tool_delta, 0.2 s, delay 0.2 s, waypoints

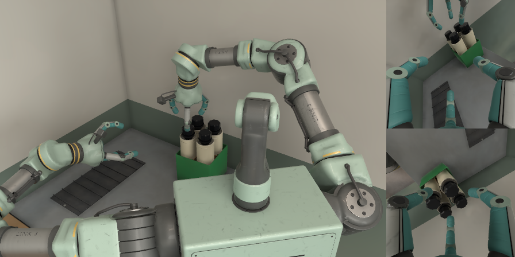R -35 634 1049, -4 96 29, 6 -29 96, 78, tips 0 -48 146, 40 23 146, -41 23 147. L -237 663 938, 67 32 67, 69 5 -72, 99, tips 0 57 147, 49 -29 147, -50 -29 146. Base. Camera 1676, -2 54 84, 100 3 0

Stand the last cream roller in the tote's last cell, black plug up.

R498487477500500500521t500490500i510505500m491505500 L500500501500499499500t500500500i500500500m500500500 B500500500
